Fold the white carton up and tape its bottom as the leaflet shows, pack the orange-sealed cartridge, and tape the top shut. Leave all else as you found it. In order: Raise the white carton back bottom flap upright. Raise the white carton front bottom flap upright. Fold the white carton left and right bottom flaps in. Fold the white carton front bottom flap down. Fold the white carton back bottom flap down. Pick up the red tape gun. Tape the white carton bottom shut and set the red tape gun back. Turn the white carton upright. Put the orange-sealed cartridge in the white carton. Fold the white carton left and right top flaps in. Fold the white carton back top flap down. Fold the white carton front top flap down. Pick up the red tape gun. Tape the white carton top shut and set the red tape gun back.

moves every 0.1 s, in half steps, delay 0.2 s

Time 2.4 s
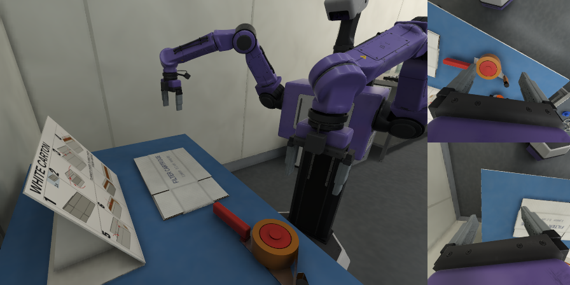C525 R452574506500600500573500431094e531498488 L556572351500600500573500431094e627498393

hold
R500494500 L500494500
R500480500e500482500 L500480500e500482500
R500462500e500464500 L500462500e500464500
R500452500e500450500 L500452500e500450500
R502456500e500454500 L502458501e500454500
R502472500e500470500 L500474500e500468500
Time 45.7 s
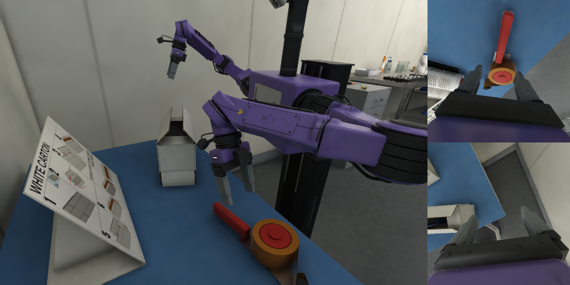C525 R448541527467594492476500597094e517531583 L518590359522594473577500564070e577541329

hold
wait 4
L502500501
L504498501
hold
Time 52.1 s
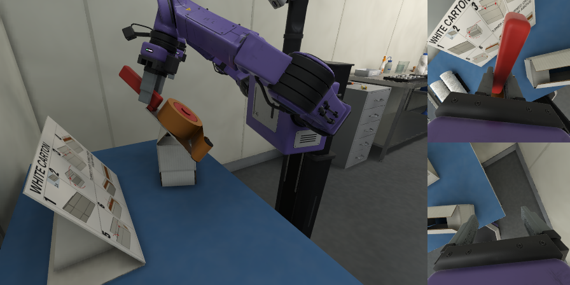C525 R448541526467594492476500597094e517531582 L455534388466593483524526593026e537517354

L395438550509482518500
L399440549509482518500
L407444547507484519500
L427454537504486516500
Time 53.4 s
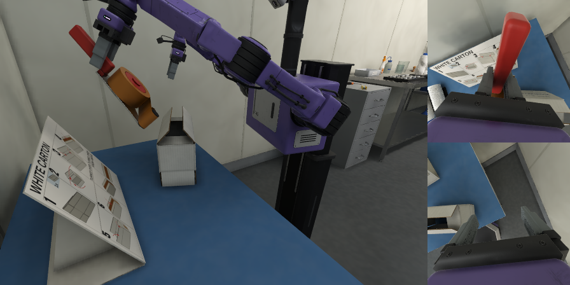C525 R447542527467594492476500597094e517531583 L424518402452586483502520598026e521511390

B485500481
L505496505500500498500 B470501462
R512496507 B458502448
B454502444
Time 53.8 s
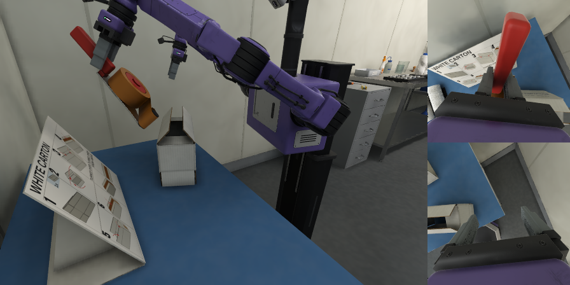C525 R452542531468595494480500598094e529531587 L424519407452586485506520598026e523511395

R512496505 B459502451
B472501466
B487500486
R485504491 L488508486
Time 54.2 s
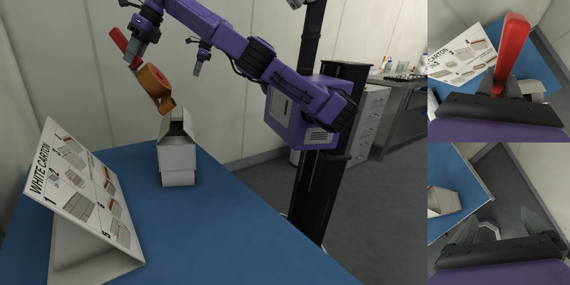C525 R484541556466594498495501600094e563532597 L438516438449586492520521596026e530511409

L492506492
hold
hold
hold
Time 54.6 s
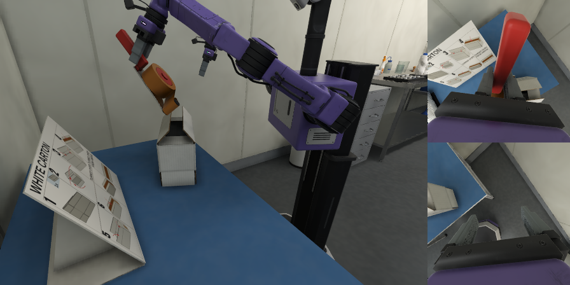C525 R484542555467594499495500600094e563531597 L437518438450586493521520596026e530511408

hold
hold
hold
hold
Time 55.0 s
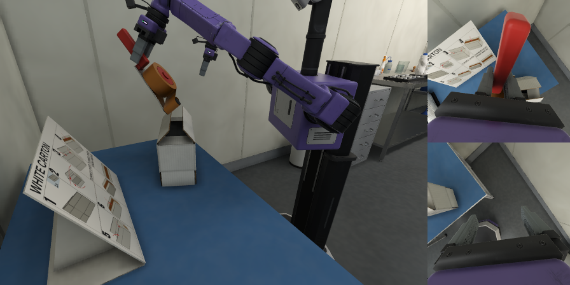C525 R485542556467594498496500600094e564531597 L438518438450586493521521596026e530511408

R504498499 L504494501
R498500486499496502500 L507492496503498503500
R494504467496490507500 L516488490509494510500
R488508435493482512500 L530480480516488521500
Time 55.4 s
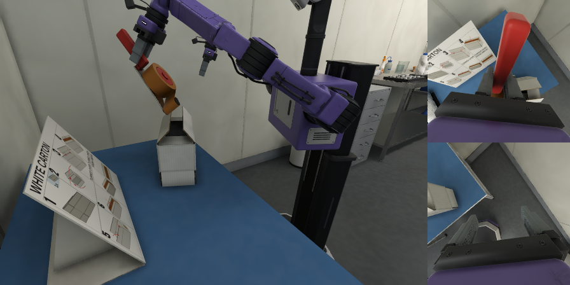C525 R485542555466594498495500600094e564531597 L438517439449586493521520596026e530511408

R483508407490474519500 L544472472523484527500
R479510386488468524500 L558464467529480534500
R477510376486464526500 L563460465533478539500e547506368
R477512370484462527500 L565458465533476541500
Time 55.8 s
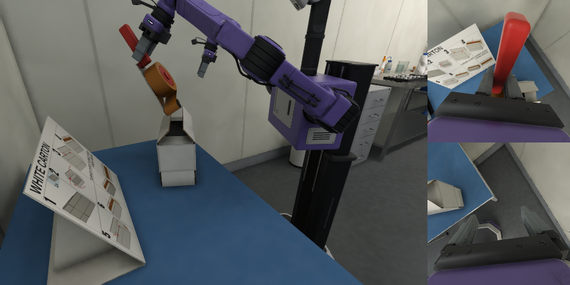C525 R482543544460591490484503599094e562530596 L443514435439579497512513598026e534510386

R477512368484462527500 L565458463535476541500
R477514368484460527500 L564458461535476541500
R477512368482460527500 L564458461533478541500
R478510367482460527500 L563458463531478540500
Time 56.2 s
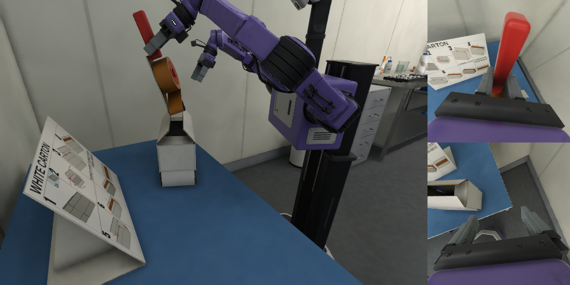C525 R478545521451583473462507592094e557527594 L454507429420560501496493600026e544512366

R481510369482462527500 L558462467530480536500e546518445
R479510369482462527500 L545470474523484527500
R479512369482462527500e442496465 L530478482517488518500
R479512369484462527500e436498461 L516488490509494510500
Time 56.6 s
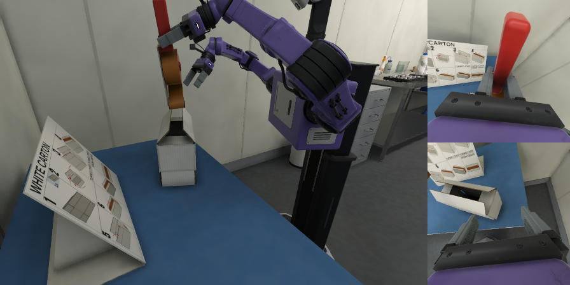C525 R474548498447571454440508580094e550524590 L464500422408539499487472595026e552515356

R481512371484464527500
R481512371486468524500
R481510371487472520500
R483512378491480515500
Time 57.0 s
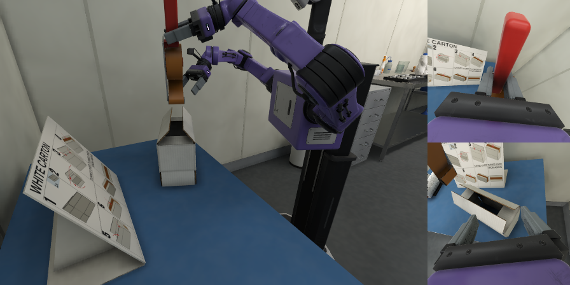C525 R470550475450559436423503564094e538523581 L467499421406533498486467593026e554515354

R485512392494488510500e442488426
R487510419
R492506444 L502496501502500501500
R495500472
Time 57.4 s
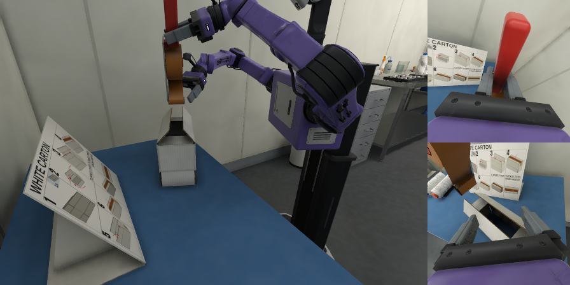C525 R467552455453552428416500554094e528521569 L467499420406534498486467593026e554515354

R499500490498500500500
hold
hold
R500500500
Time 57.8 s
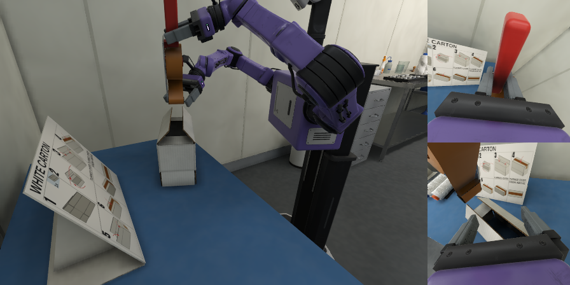C525 R466553449453551428416500554094e526520566 L467498421406533498486466593026e554515354

L502498500
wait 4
L502496500
hold
hold
R500512500
R498526500
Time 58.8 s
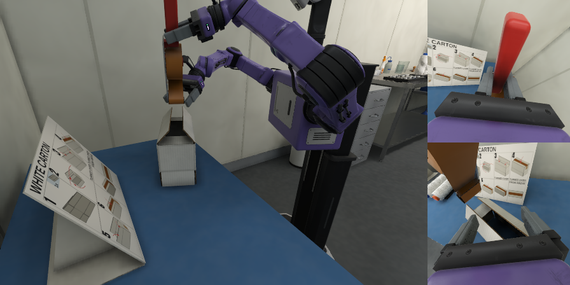C525 R466553449453551428416500554094e526520566 L467498420406533498486466593026e554515354

R498546500500502500500 L502498501
R496554501500504500500
R498550500499510502500e489522499
R500540500497520503500 L502498508
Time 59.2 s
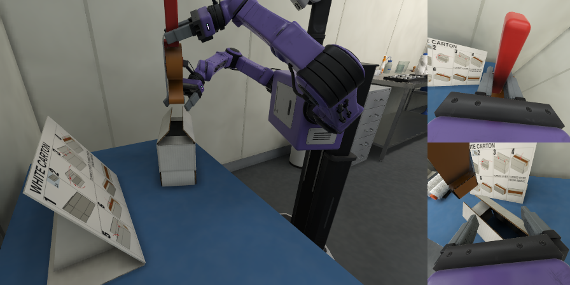C525 R465559449453551428417500555094e525521565 L467498420406533498486466593026e554515354

R500528502493532506500 L496498532496500501500
R500522502490544509500 L491496562492500500500
R500520502488550511500 L485496597487500499500
R501524504488552511500e465540461 L483498618485500498500e449454591
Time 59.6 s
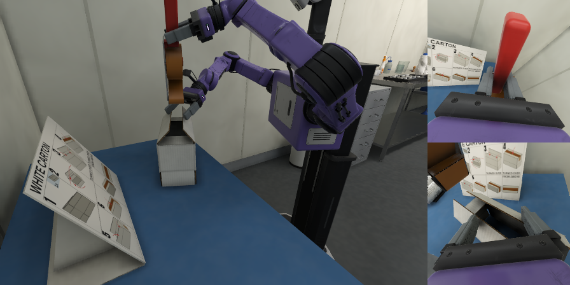C525 R465565449440547436427499568094e522526564 L466498425406533497486468594026e552513357

R500528502491550513500e465538453 L479500629483502498500e447458606
R502534501491544513500 L480500631483502498500e451464614
R504542499493534512500 L479504629485502500500e460470618
R504544499495524512500 L481510629487502499500e467476620
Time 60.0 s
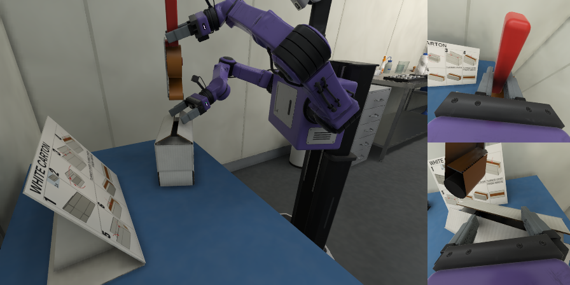C525 R465569450420537454450500587093e517533558 L463499446406535493485479597026e543505375

R502544501496516509500 L481520629487502499500e471486619
R502540501 L483528628489502499500e475496622
R502532501500504500500 L483534626490500501500e480504623
L481540620492500500500e486514621
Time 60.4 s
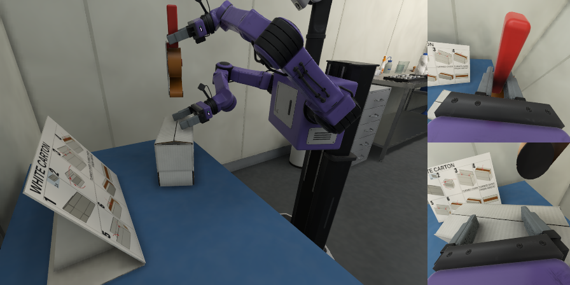C525 R466573450412528461460500592094e514539553 L460501469407535491485487598026e537502397

L482556608e487522604
L484578591496502499500e488530582
L488598565e485534553
L490608542e483534531
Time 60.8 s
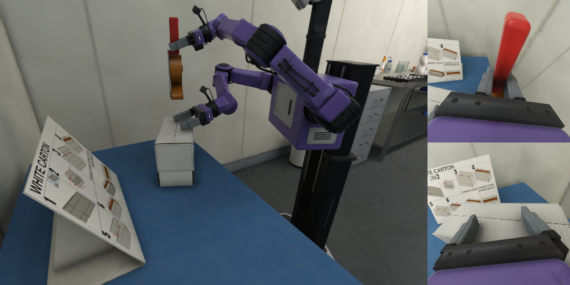C525 R466574450412527462460500592094e514539552 L457511489407535489485491598026e535505416

L493612520e482532511
L495608505e481530499
L497592497e484524494
L499570494e488518495
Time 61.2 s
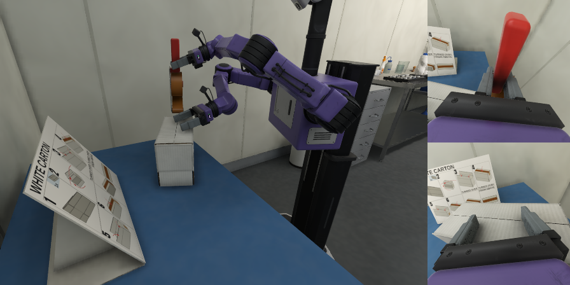C525 R466574450411527462460500592094e514540552 L456532495407534489486492599026e532511420

L499542496
hold
hold
hold
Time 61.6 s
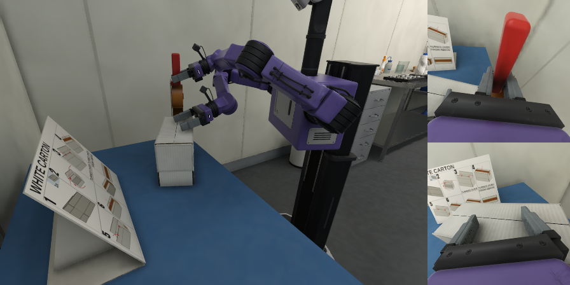C525 R466574450411527462460500592094e514540552 L456539494407535489486492599026e530513419

hold
L498498500502500501500
L498498499
L501500496500502502500
L501502489500504500500
L506502484500506500500
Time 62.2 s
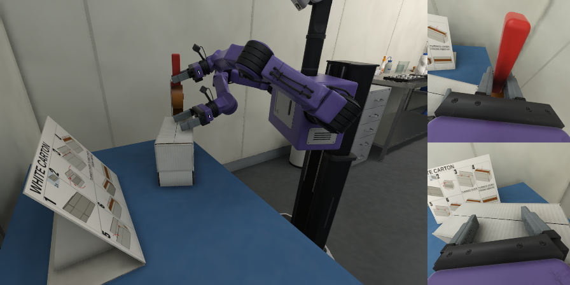C525 R466574450411527462460500592094e514540552 L456539494407534490486491599026e530513419

L505502478502506500500
L506500476500506500500
L502500475
L500500475
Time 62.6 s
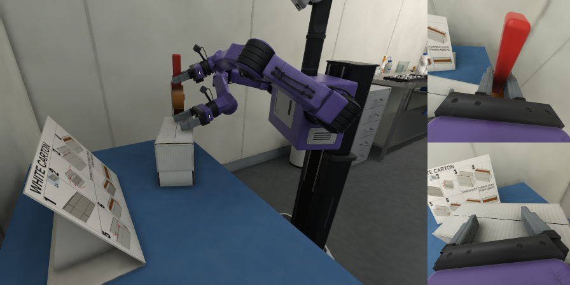C525 R466574450411527462460500592094e514540552 L458540491406534493489491599026e530512414

L500500475e498500478
L498498478
L497498480
L496498484494498500500
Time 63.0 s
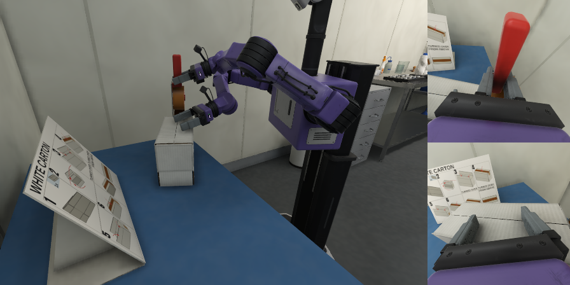C525 R466574450411527462460500592094e514540553 L458540488406534496491489599026e530512409

hold
R498520499
hold
hold
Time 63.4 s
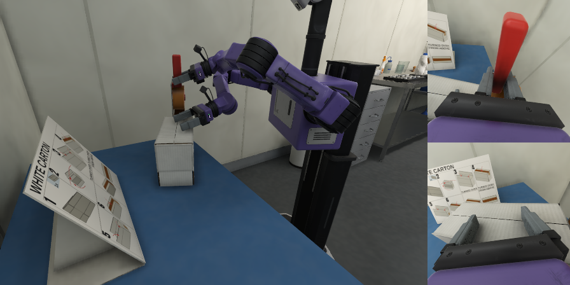C525 R466574450411527462461500592094e514540552 L459540487406535496491487599026e530512408

L496490491
L496482491
L498470492
L498464492
L497462495
L497462497e504492509
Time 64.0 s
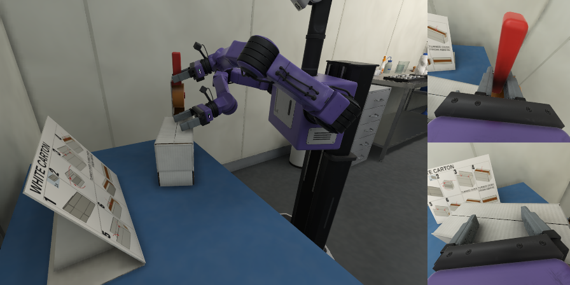C525 R466574450411527462460500592094e514540552 L459535487406535496491487599026e531510408

L497466497
L497470495
L497474488
L498480484
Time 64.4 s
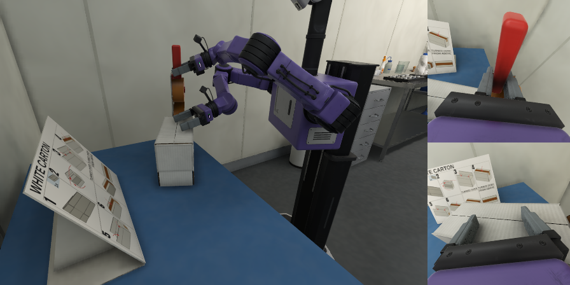C525 R466574450411527462460500592094e514539552 L458530487406535495491488599026e532509408

L498488478
L499496471498500500500
L499500465500500500500
L498504459502500500500e501502463
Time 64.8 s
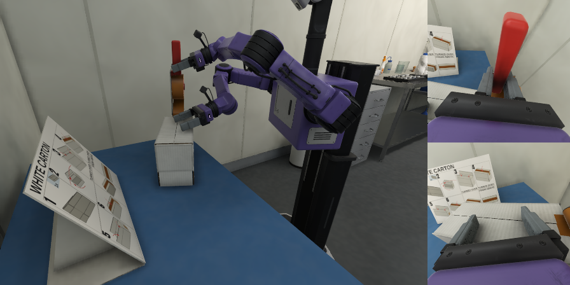C525 R466574450412527462460500592094e514539552 L459526484406534495491489599026e533507406

L498506459506500499500e500506459
R496518501502502493500 L498506461508500500500e500506459
R497510503502508493500 L498506468506500500500
R501502504502516493500 L497506472506498500500
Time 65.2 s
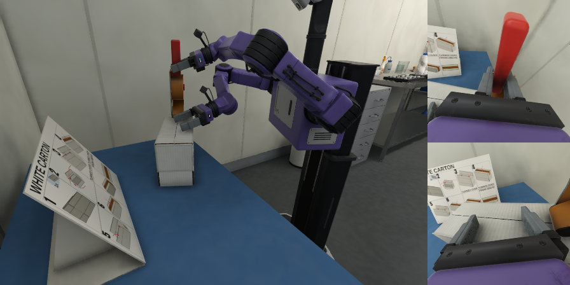C525 R466574450411527462461500592094e514540552 L459526477406534496491487599026e533507399

R517494504502528493500 L497506482
R534492506503536495500
R551496506501540498500e481522435
R553508507502536500500e485532432
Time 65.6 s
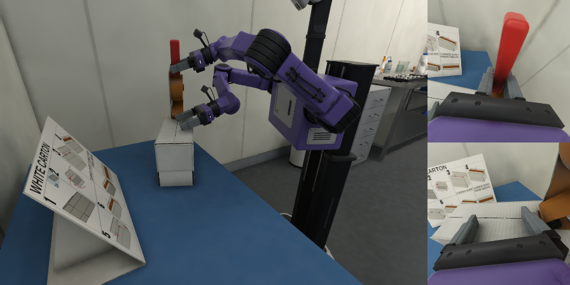C525 R469573451408529475474501596094e512540546 L459526474406534496490484598026e534507395

R538518505502526500500e489534449
R519526501
R504522501
hold
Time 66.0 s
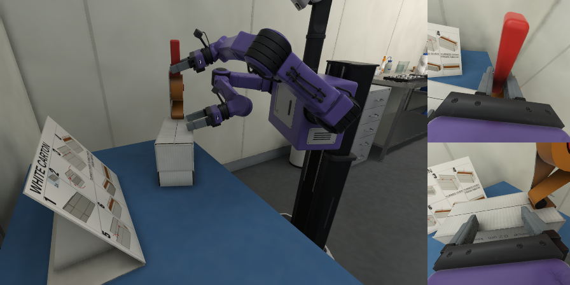C525 R476574452405528491490500600094e510544537 L460526474406534496490484598026e534507395

hold
hold
L495506489501500498500
L496506478504500499500
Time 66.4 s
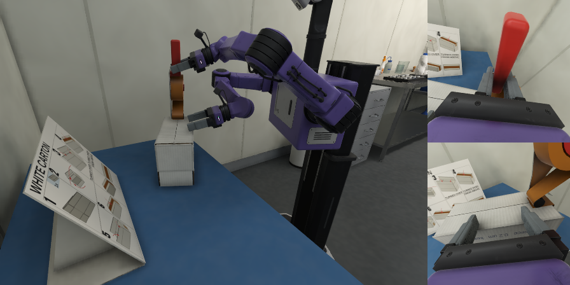C525 R477574452404527491491500600094e510545537 L460526474406533496490484598026e534507395

L499506463506500499500
L499506455508500500500e506510451
L500508444510500499500e507516440
L498510436513500501500
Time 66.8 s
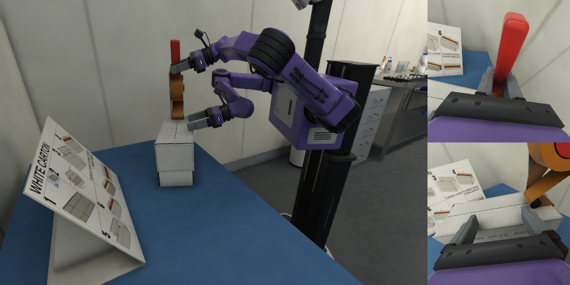C525 R477574452404527491491500600094e510545537 L460526469406533497490481598026e535508390

L501512430515500500500
L500514426515500500500
L501514423514500498500e526526423
L501516423514500498500e528532425
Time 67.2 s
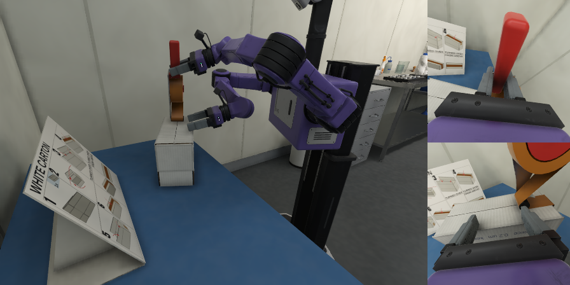C525 R477574452404527491491500600094e510545537 L462526458405532501491471595026e538511377

L501516423514500498500e531534426
L499516422513500501500e536534429
L499516422512500499500e538534432
L501516421512498499500
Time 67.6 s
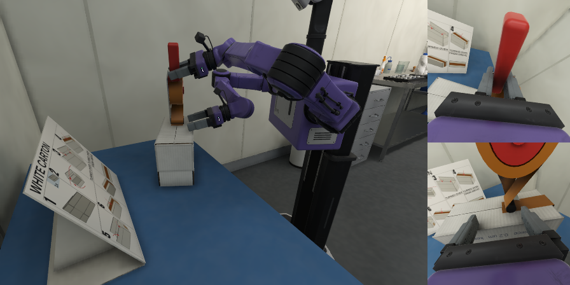C525 R477574452404527491491500600094e510545537 L463527445405531505492461592026e544516363

L501516423512498499500
L501516423513498501500
L501516423513500501500
L501516423513500501500
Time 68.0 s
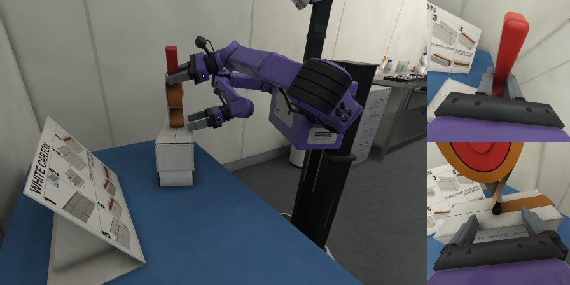C525 R476574452404527491491500600094e510545537 L464529431405530507492452587026e552522352

L501518423512500499500
L501520423512500499500e557546457
L501522423513500501500
L501524423513500501500
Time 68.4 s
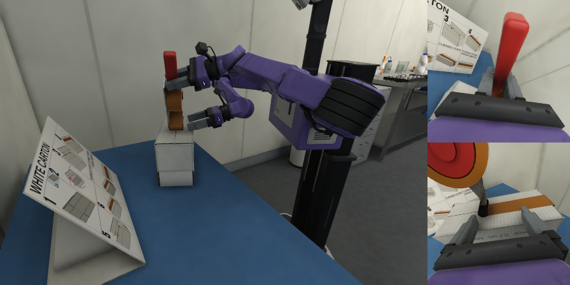C525 R476574451404527491491500600094e510545537 L465531418405529511492443582026e562529343

L501524423511498501500
L501524423510498499500
L499524424508498500500
L499524424510500499500
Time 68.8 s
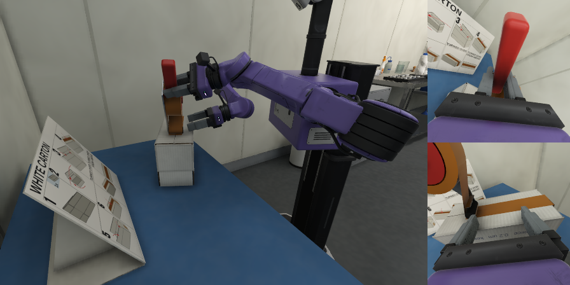C525 R477574452404527491491500600094e510545537 L466533405404526514493434575026e574537337

L499526424510500499500
L501526421510500499500
L501524423508498500500
L500522428506498500500
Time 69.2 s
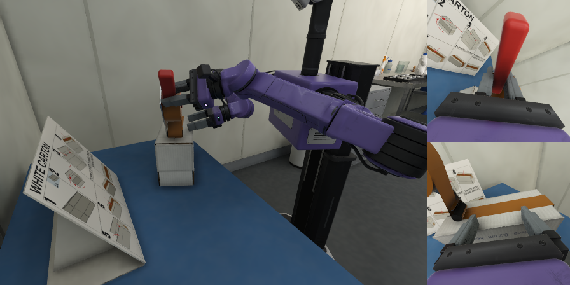C525 R477574452404527491491500600094e510545537 L467536392404524517494427568026e585543334

L498520436504500501500
L498516445502500501500
L499512455500500500500
L498510461
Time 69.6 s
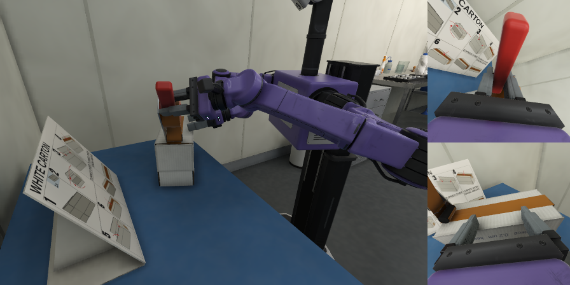C525 R477574452404527491491500600094e510545537 L468539381404521519495422562026e593547333

L498512468
L496514476
L496508493
L496506509504500501500
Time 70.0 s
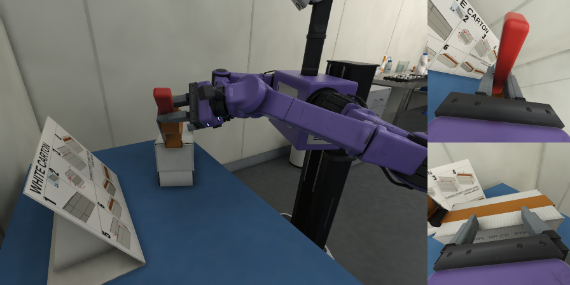C525 R476574451404527491491500600094e510545537 L469541375404522518494423564026e596548334

L495508520
L495510522
L497518519
L498526515
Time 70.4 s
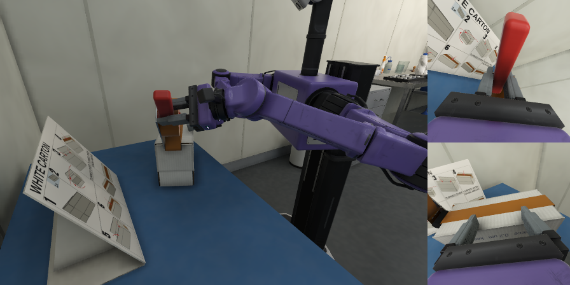C525 R476574451404527491491500600094e510545537 L468542377404522517494424565026e595548333

L497532511
L496534509
L497524511508500500500
L496512517502500500500
